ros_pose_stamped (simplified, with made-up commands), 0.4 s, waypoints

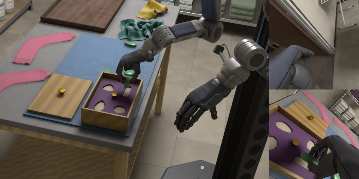R 409 -146 107, 0 0 -100, 83 -56 0, 15, tips 15 33 124, 24 63 125, 7 63 125, -10 43 56, -22 42 51. L 397 334 284, 0 0 -100, -100 0 0, 96, tips 15 12 123, 21 -106 124, 4 -106 125, -13 -107 122, -28 -104 102. Base. Camera 961 1121 1025, -34 -75 -57, -93 36 8
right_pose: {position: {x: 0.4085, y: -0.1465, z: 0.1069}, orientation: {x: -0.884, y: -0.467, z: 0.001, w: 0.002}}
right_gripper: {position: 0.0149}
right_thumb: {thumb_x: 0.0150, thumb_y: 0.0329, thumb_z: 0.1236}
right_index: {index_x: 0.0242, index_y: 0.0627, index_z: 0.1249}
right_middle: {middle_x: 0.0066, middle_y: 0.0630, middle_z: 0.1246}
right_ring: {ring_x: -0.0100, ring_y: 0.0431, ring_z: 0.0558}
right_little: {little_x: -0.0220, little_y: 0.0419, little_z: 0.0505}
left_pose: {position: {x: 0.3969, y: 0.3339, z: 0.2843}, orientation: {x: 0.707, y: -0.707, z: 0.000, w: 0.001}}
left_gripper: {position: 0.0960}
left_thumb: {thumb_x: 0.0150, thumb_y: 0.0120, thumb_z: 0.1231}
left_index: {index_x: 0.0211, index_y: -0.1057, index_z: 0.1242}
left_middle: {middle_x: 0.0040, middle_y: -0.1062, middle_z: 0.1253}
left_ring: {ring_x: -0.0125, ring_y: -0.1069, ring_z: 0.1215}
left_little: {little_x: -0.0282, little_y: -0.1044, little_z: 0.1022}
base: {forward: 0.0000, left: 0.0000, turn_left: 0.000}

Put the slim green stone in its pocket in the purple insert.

right_pose: {position: {x: 0.4075, y: -0.1473, z: 0.0748}, orientation: {x: -0.884, y: -0.467, z: 0.001, w: 0.002}}
right_gripper: {position: 0.0003}
right_thumb: {thumb_x: 0.0167, thumb_y: 0.0474, thumb_z: 0.1187}
right_index: {index_x: 0.0228, index_y: 0.0542, index_z: 0.1222}
right_middle: {middle_x: 0.0061, middle_y: 0.0555, middle_z: 0.1218}
right_ring: {ring_x: -0.0101, ring_y: 0.0433, ring_z: 0.0557}
right_little: {little_x: -0.0216, little_y: 0.0419, little_z: 0.0504}
